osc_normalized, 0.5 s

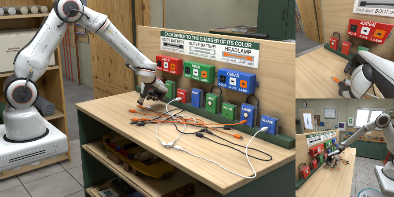R 679 67 34, -6 45 -89, 97 24 5, 20, tips 22 33 169, 26 87 156, 9 62 105, -14 57 93, -30 56 84. Base. Camera -276 -1300 570, 55 78 -30, 81 -58 -2

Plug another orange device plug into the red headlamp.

[-0.025, -0.044, -0.014, -0.010, 0.041, -0.003, 0.86, 0.011, 0.097, -0.055, 0.000, 0.000, 0.000, 0.000, 0.000, 0.000, 0.000, 0.000, 0.000, 0.000, 0.000, 0.000, 0.000, 0.000, 0.000]
